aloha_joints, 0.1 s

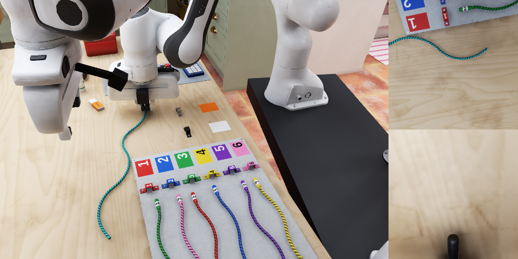R joints 15 18 3 134 -2 28 -68, 551 -198 23, 0 0 -100, -100 4 0, 8. L joints 14 17 8 97 -3 66 23, 662 130 243, 0 0 -100, 0 100 0, 80. Camera 496 619 592, -8 -77 -63, -99 11 0
[0.245, 0.300, 0.136, 1.692, -0.044, 1.153, 0.393, 1.00, 0.255, 0.309, 0.060, 2.338, -0.032, 0.494, -1.188, 0.10]

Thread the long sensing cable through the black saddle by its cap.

[0.245, 0.300, 0.136, 1.692, -0.044, 1.153, 0.393, 1.00, 0.326, 0.292, 0.035, 2.344, -0.015, 0.505, -0.938, 0.00]
